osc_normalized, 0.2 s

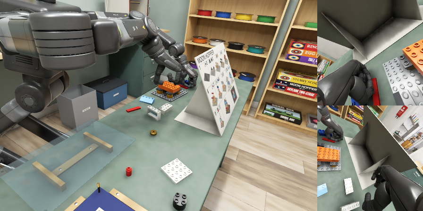R 532 -101 896, 1 -1 -100, 98 20 0, 24, tips 17 19 106, 16 74 108, 6 43 74, -10 40 66, -22 39 59. L 665 215 761, 0 -1 -100, -90 45 0, 0, tips 17 -39 105, 20 -50 106, 7 -44 66, -10 -42 59, -22 -40 53. Base. Camera 492 -760 1173, 1 87 -49, 100 3 8

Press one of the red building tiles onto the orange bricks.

[0.000, 0.000, 0.000, 0.000, 0.000, 0.000, 0.49, 0.000, 0.000, 0.000, 0.000, 0.000, 0.000, 0.000, 0.000, 0.000, 0.000, 0.000, 0.000, 0.000, 0.000, 0.000, 0.027, -0.007, -0.001, 0.000, 0.000, 0.000, 0.99, 0.000, 0.000, 0.000, 0.000, 0.000, 0.000, 0.000, 0.000, 0.000, 0.002, -0.004, -0.009, -0.002, -0.007, -0.006, 0.000, 0.000, 0.000]
